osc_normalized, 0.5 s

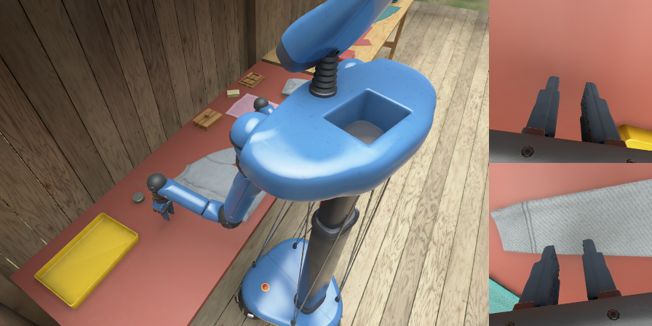R 546 -229 877, 0 1 -100, 26 97 1, 28. L 425 427 892, 0 0 -100, -44 90 0, 27. Base. Camera -424 643 2055, 54 -42 -73, -64 -77 -3

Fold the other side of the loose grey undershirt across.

[0.000, 0.000, 0.000, 0.000, 0.000, 0.000, 0.40, 0.000, 0.000, 0.000, 0.000, 0.000, 0.000, 0.44, 0.006, 0.014, -0.224]
